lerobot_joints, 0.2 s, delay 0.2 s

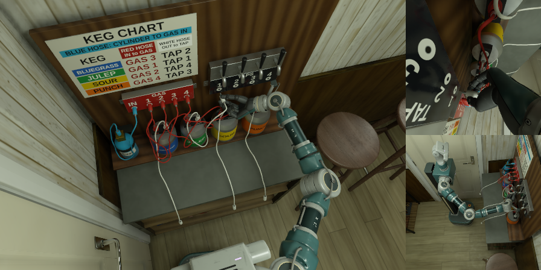R joints 67 39 -56 63 -64 65 -53, 714 -103 1118, 40 91 12, -8 17 -98, 8, tips 14 32 124, 24 57 125, 6 54 125, -10 43 56, -22 42 51. Torso joints 759. Base. Camera 129 40 2057, 42 -5 -91, -11 -99 0
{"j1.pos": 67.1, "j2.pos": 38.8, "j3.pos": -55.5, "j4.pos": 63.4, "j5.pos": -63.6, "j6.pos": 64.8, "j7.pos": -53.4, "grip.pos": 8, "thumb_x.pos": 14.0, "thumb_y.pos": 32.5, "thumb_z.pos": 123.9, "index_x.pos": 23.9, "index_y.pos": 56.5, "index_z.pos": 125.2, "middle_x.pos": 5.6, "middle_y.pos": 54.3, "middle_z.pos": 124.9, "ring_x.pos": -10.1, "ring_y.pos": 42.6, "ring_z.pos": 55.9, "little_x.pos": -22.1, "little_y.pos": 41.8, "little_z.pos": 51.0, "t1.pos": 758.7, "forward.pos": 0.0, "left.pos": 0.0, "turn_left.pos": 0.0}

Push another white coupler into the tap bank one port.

{"j1.pos": 68.7, "j2.pos": 39.1, "j3.pos": -57.8, "j4.pos": 65.3, "j5.pos": -66.6, "j6.pos": 61.9, "j7.pos": -44.0, "grip.pos": 0, "thumb_x.pos": 17.7, "thumb_y.pos": 48.7, "thumb_z.pos": 118.9, "index_x.pos": 21.4, "index_y.pos": 45.0, "index_z.pos": 120.5, "middle_x.pos": 5.2, "middle_y.pos": 47.1, "middle_z.pos": 120.8, "ring_x.pos": -10.6, "ring_y.pos": 42.0, "ring_z.pos": 56.3, "little_x.pos": -21.7, "little_y.pos": 41.9, "little_z.pos": 51.2, "t1.pos": 758.7, "forward.pos": 0.1, "left.pos": 0.0, "turn_left.pos": 0.0}
